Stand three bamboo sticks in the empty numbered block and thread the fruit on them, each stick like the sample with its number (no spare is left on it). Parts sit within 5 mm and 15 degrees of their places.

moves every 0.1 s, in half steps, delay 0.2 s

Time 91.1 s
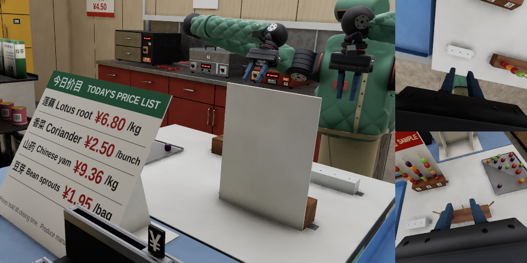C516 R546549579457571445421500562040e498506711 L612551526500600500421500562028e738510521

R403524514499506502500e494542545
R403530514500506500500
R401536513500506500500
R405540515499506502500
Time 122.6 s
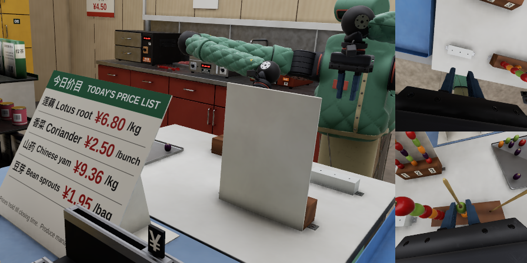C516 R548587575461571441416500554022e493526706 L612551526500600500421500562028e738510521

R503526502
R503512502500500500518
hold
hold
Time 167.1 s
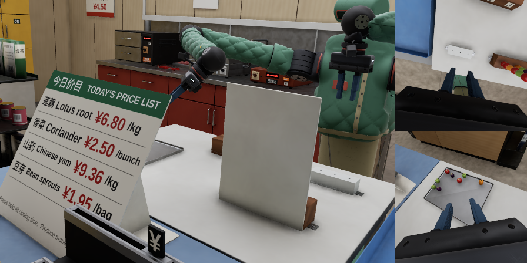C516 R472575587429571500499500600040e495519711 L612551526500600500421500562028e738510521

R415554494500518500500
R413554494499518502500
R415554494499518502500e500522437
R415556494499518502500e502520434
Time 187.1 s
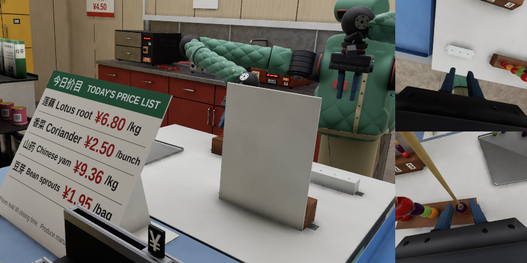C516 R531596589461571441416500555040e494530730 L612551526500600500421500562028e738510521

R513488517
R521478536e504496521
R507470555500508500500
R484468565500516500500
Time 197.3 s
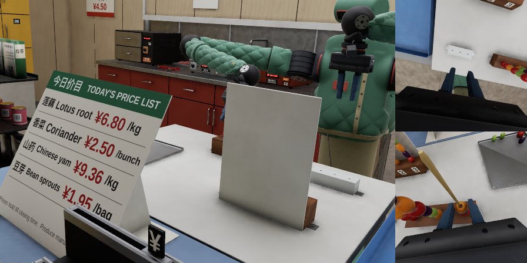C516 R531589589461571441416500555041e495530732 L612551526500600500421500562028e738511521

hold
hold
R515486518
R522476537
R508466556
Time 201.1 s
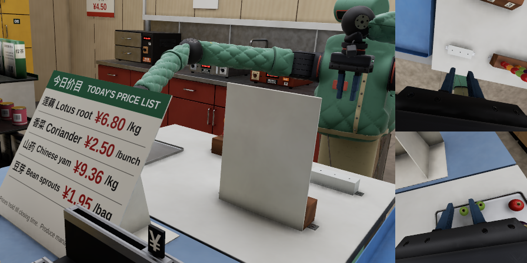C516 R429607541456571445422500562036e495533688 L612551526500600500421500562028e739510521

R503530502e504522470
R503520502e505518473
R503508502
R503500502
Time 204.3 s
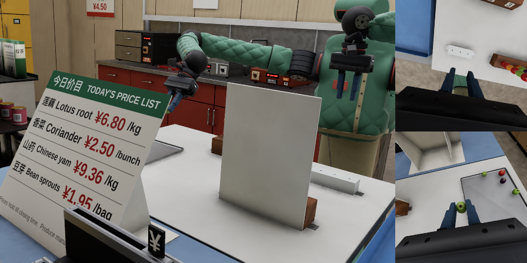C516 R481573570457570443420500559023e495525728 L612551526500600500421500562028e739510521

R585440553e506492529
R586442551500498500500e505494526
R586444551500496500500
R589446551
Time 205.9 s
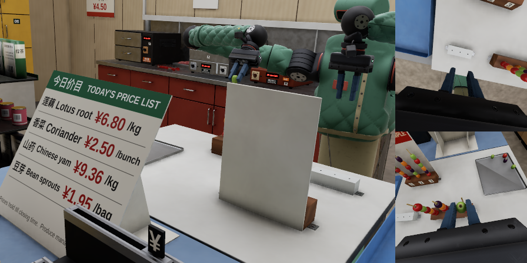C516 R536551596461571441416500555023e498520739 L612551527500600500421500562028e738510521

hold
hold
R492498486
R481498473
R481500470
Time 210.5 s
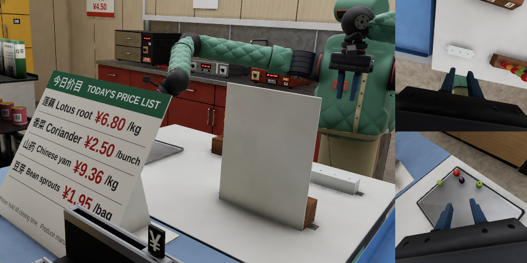C516 R442595579433571480472500596040e493528713 L612551526500600500421500562028e739510521

R409520462499512502500
R405520464499512502500
R410520467499512502500
R420520471499512502500
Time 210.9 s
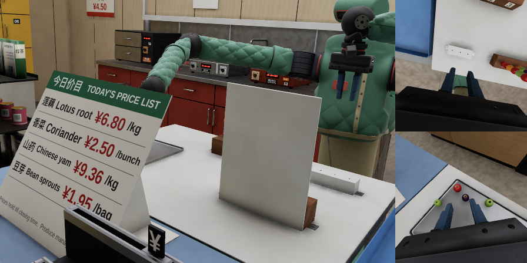C516 R421601570431571487482500598040e494528696 L612551526500600500421500562028e739510521

R441516479499508502500
R457512486499504502500
R478506494
R492502498
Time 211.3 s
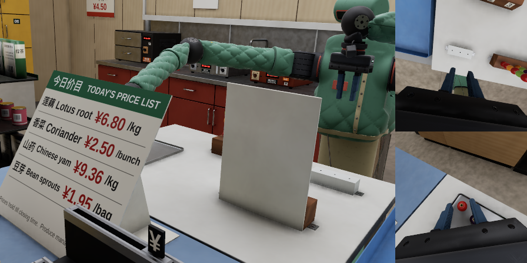C516 R406606566430571492488500599040e495533683 L612551526500600500421500562028e739510521

R499500497500500500500
hold
hold
hold
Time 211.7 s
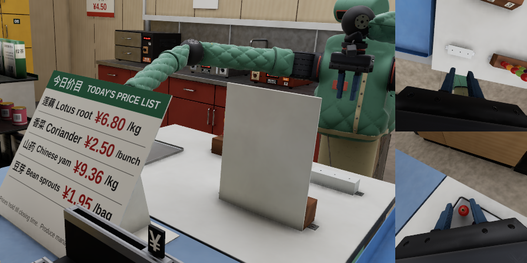C516 R404607565430571492489500599040e496534681 L612551526500600500421500562028e739510521

R503496502
hold
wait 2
R503512502
R503532502e506524466
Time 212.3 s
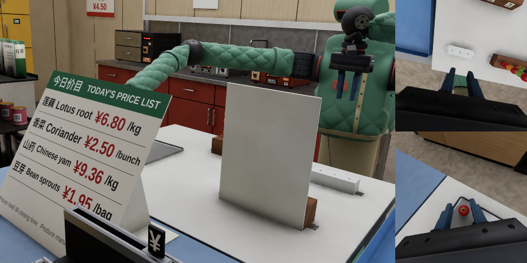C516 R404607565430571492489500599040e496534682 L612551526500600500421500562028e739510521

R503538502e506524462
R503532502
R503520502
R503508502
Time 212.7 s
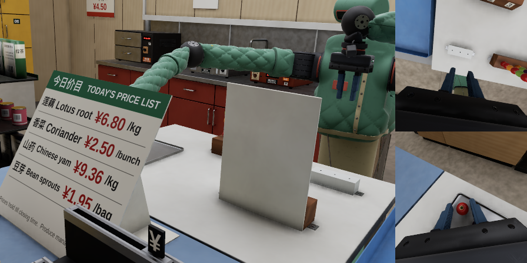C516 R404615565430571492489500599040e496536680 L612551526500600500421500562028e739510521

R503500502
hold
R503496502500500500486
hold
hold
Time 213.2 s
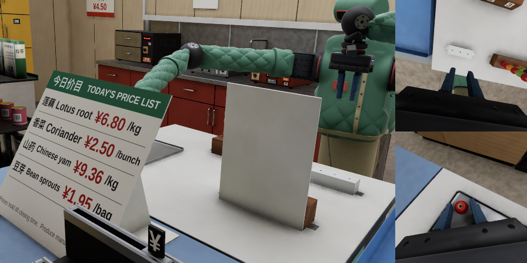C516 R404617565430571492489500599040e496537679 L612551526500600500421500562028e739510521

hold
hold
hold
R503470502501500503496
R508446502
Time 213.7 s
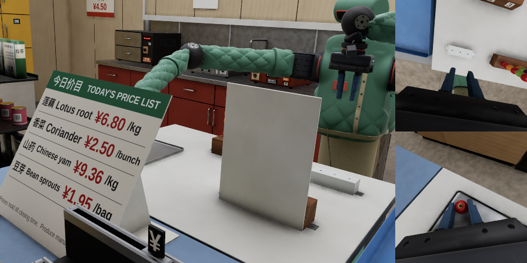C516 R404617565430571492489500599029e496537679 L612551526500600500421500562028e739510521

R532430505500496500500
R560426508500492500500e497468524
R582430514500490500500
R596440518501488498500
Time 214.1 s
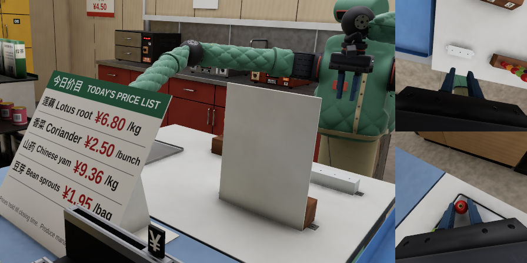C516 R408606566429570490486500599029e495531687 L612551526500600500421500562028e739510521

R599452522501486498500
R598452523500486500500
R600452524500486500500e499486544
R601450526501484498500e501484545
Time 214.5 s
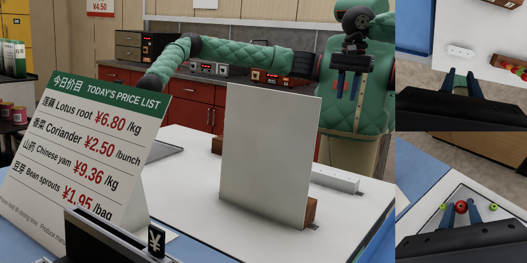C516 R429594570431570484477500597029e494526703 L612551526500600500421500562028e739510521

R599450529501484498500
R598450531501486498500
R598450531501486498500
R599448529500484500500
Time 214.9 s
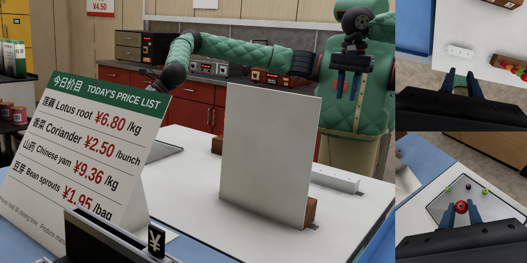C516 R448585575433570476467500594029e494524713 L612551526500600500421500562028e739510521

R598452531500484500500e504494533
R597450532501484498500e505492531
R599448533501482498500e505496531
R597450532500482500500e505498526
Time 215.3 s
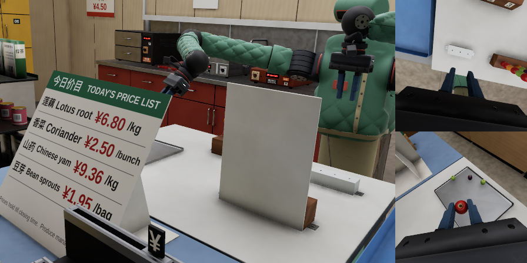C516 R471573583436570468455500589029e495523728 L612551526500600500421500562028e739510521

R598450531500482500500
R600448532501482498500
R600450532501480498500
R602454528500478500500
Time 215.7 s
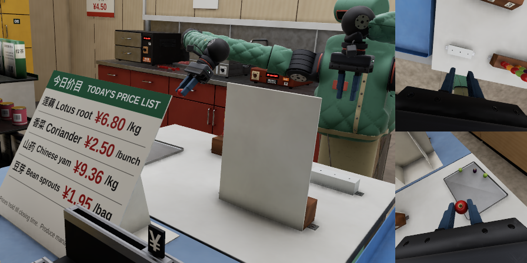C516 R492562590441570459443500582029e497523737 L612551526500600500421500562028e738511521

R605456528500476500500
R605458523501474498500e504486509
R604472513501472498500
R600484504500472500500
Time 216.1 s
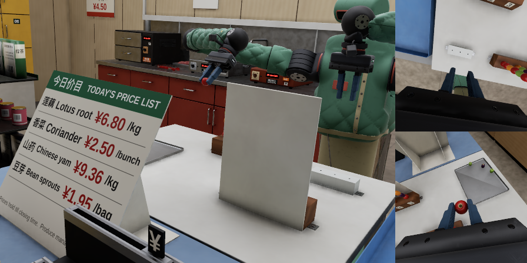C516 R512554596448570451432500573029e497524741 L612551526500600500421500562028e738511521

R579498496500476500500
R556506492501482498500
R534506494501490498500
R520502498
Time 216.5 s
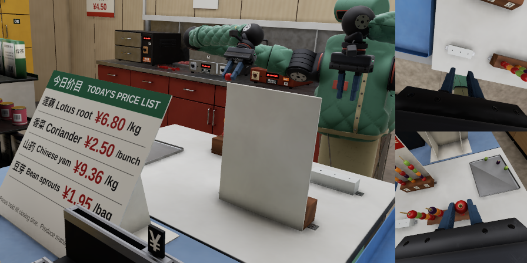C516 R532550597458570442419500558029e498521741 L612551526500600500421500562028e738510521

R511498502
hold
R504496500
R504496500
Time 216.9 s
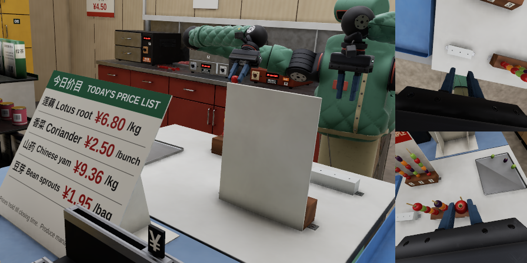C516 R536552596461571441416500555029e498521739 L612551526500600500421500562028e738510521

hold
hold
R493496484
R482498468e497484470
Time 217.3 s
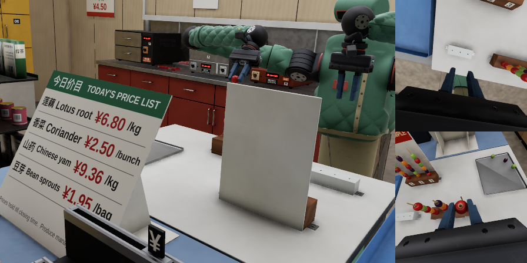C516 R536552596461571441416500555029e498521739 L612551526500600500421500562028e738510521

R479500464
R486502473
R493504484
R499506495
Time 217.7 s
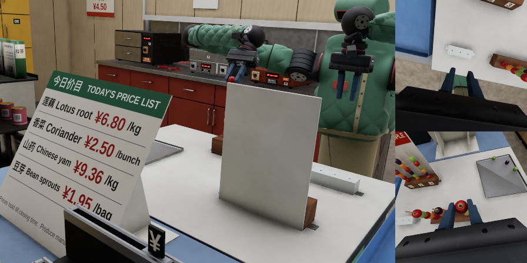C516 R532553589461571441416500555029e497518735 L612551526500600500421500562028e738510521

R500510500
R502518501
R503528502
R503540502
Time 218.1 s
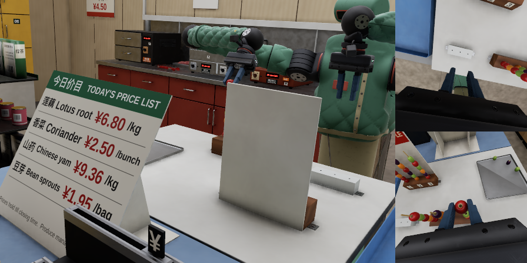C516 R531555589461571441416500555029e497519734 L612551527500600500421500562028e738510521

R503554502
R503564502e496514488
R502556504e496510491
R503542502
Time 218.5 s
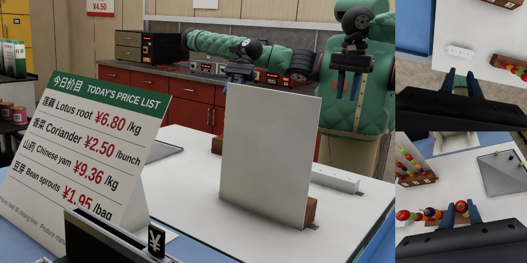C516 R531568589461571441416500555029e496523734 L612551526500600500421500562028e738510521

R503526502
R503510502500500500516
R503502502
hold
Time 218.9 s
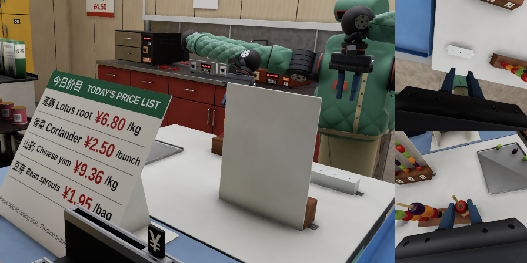C516 R531575589461571441416500555029e496525734 L612551526500600500421500562028e738510521

hold
hold
hold
R513486517
R521476536
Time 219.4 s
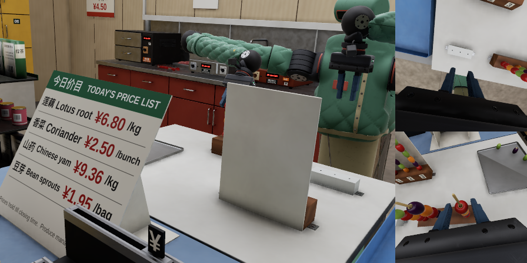C516 R531575589461571441416500555045e496525734 L612551526500600500421500562028e738510521

R512466558
R491464567500502500500
R453476556500504500500
R418496528500504500491
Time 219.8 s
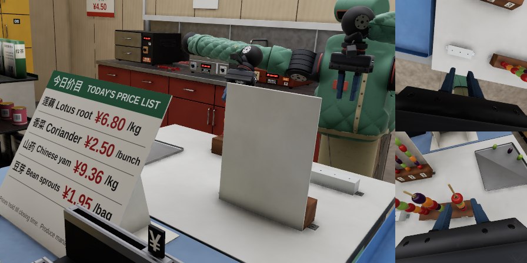C516 R532569600461571441417500555045e498530746 L612551527500600500421500562028e738510521

R402512497500504500500
R406522474502504501500
R411526461e493486473
R414526453499504502500
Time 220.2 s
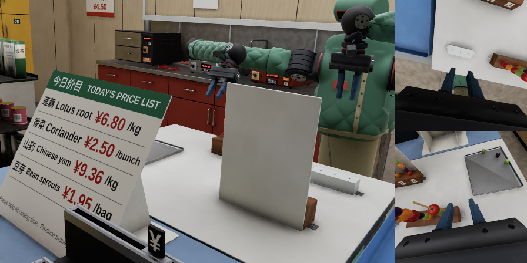C516 R512571601460571442418500558036e500536754 L612551526500600500421500562028e738511521

R413526450
R418530451
R419528449500502500500
R417528448e486480433
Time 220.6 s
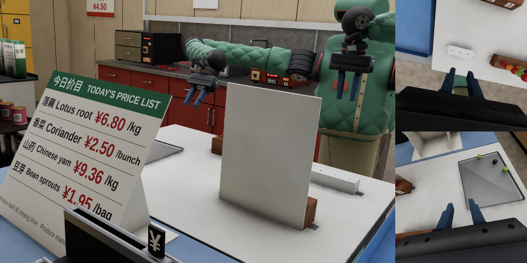C516 R492579590458571443419500559036e498533747 L612551526500600500421500562028e738510521

R416528445499502502500e487476432
R420526447
R418526446499502502500
R418526446
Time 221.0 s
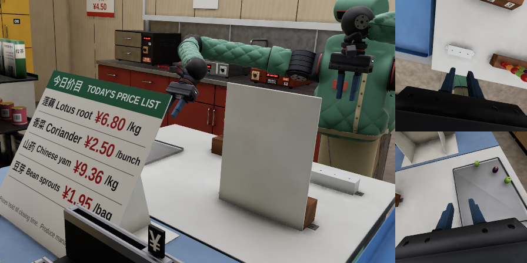C516 R475585580458571444420500560036e496530738 L612551526500600500421500562028e738510521

R418526446
R417528448499502502500e492492412
R417528448e494492408
R417524448500502500500
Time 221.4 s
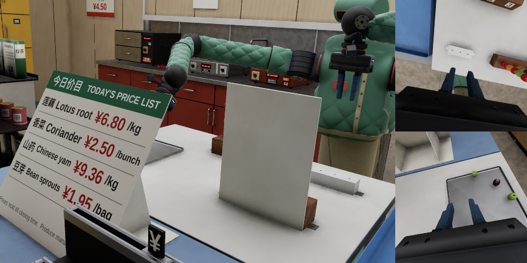C516 R456592568457571444421500561036e494529725 L612551526500600500421500562028e739510521

R414526449
R416526450
R423526454499502502500
R433524460e507518406
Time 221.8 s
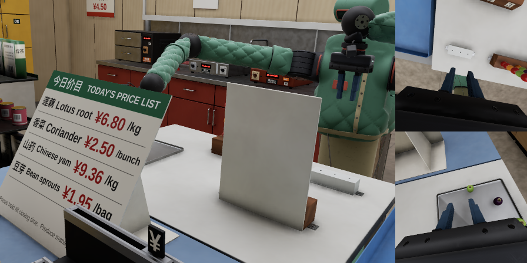C516 R434600555457571445421500562036e493529704 L612551526500600500421500562028e739510521

R448518469e508520421
R464512478e507522437
R481508489e505520449
R493504496e504518463
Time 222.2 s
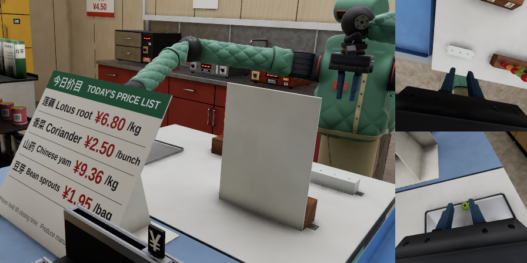C516 R422605548456571445422500562036e494531694 L612551526500600500421500562028e739510521

R499500497e505510468
Re504510470
R504494500
hold
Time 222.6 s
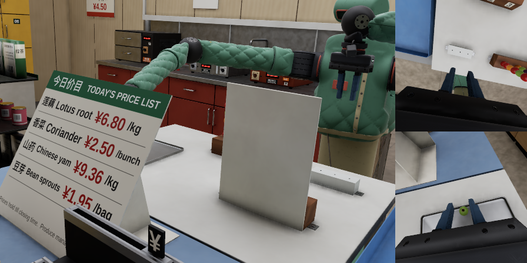C516 R419607547456571445422500562036e494532689 L612551526500600500421500562028e739510521

hold
R505514503
R504532505
R502540504
R503532502
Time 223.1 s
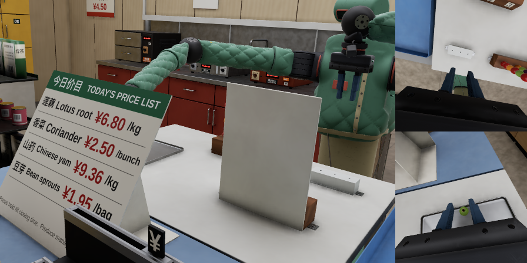C516 R419610547456571445422500562036e494534689 L612551526500600500421500562028e739510521

R506522501
R503508502
hold
hold
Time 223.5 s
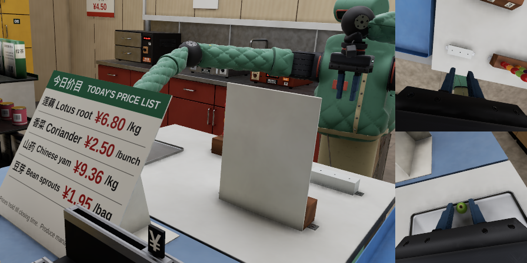C516 R419616547456571445422500562036e494536688 L612551526500600500421500562028e739510521

R503496502500500500485
hold
hold
hold
hold
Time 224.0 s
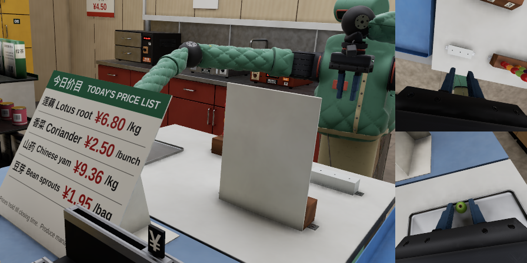C516 R419617547456571445422500562026e494537688 L612551526500600500421500562028e739510521

hold
hold
R503494502500500500497
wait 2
R506474501
R510450503e502488485
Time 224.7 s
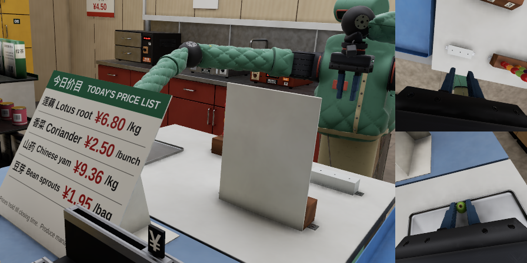C516 R419617547456571445422500562023e494537688 L612551526500600500421500562028e739510521

R527430509e502472504
R551422516
R571428526
R583440533500498500500
